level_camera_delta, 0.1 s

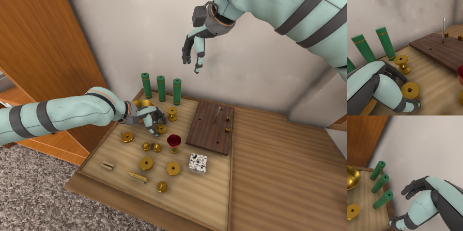R 53 173 362, -8 100 -4, -37 1 93, 49, tips 13 9 104, 20 70 105, 5 70 105. L -44 351 267, 46 87 -20, -40 0 -92, 28, tips 13 -12 105, 12 -69 106, 6 -37 62. Base. Head 0 21. Camera 371, 0 74 68, 100 0 0

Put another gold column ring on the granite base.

R474529528504501494499t500501500i500499500m500500500 L500502500500500500495t499497500i500504500m500500500 B500500500
